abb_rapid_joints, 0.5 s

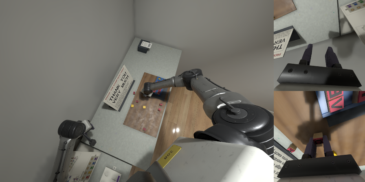R joints 33 41 -84 74 51 -50 -62, 388 -305 49, 0 0 -100, -95 -30 0, 23. L joints 22 34 -43 115 41 -105 51, 399 190 298, 0 0 -100, 0 100 0, 40. Torso joints 722. Base. Head -40 69. Camera 203 -36 965, 28 -23 -93, -64 -77 0
T_ROB_R: MoveAbsJ [32.7,41.2,-84.0,74.5,51.3,-49.8,-62.1], vmax, fine, tool0;
T_ROB_R: g_MoveTo 22.7;
T_ROB_L: MoveAbsJ [22.1,34.1,-43.3,115.4,41.1,-104.8,51.2], vmax, fine, tool0;
T_ROB_L: g_MoveTo 40.3;
Set_torso [722.2];
Set_base [0.0,0.0,0.0];
Set_head [-39.8,68.7];

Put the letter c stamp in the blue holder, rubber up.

T_ROB_R: MoveAbsJ [31.3,47.9,-74.8,78.5,55.6,-57.0,-25.9], vmax, fine, tool0;
T_ROB_R: g_MoveTo 0.0;
Set_base [0.0,0.1,0.0];
